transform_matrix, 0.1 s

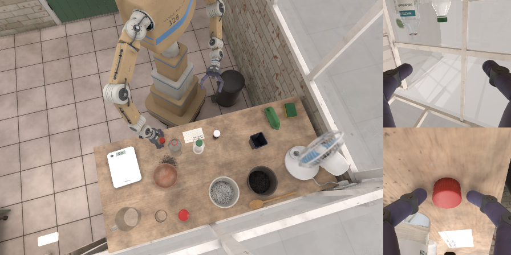R 283 -565 898, 30 17 -94, -50 87 0, 49, tips 0 -33 146, 0 32 146. L 407 -184 1077, 34 -94 0, 94 34 0, 88, tips 0 53 146, 0 -52 146. Camera 608 -794 2291, -14 27 -95, 87 50 1
right matrix: -0.814 -0.500 0.296 0.283 -0.469 0.866 0.171 -0.565 -0.342 0.000 -0.940 0.898; gripper: 0.049; thumb: 0.000 -0.033 0.146; index: 0.000 0.032 0.146
left matrix: -0.003 0.939 0.345 0.407 0.003 0.345 -0.939 -0.184 -1.000 -0.001 -0.003 1.077; gripper: 0.088; thumb: 0.000 0.053 0.146; index: 0.000 -0.052 0.146

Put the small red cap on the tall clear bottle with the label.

right matrix: -0.814 -0.499 0.296 0.283 -0.470 0.866 0.170 -0.566 -0.341 -0.001 -0.940 0.898; gripper: 0.047; thumb: 0.000 -0.031 0.146; index: 0.000 0.030 0.146
left matrix: -0.003 0.939 0.345 0.408 0.003 0.345 -0.939 -0.184 -1.000 -0.002 -0.004 1.077
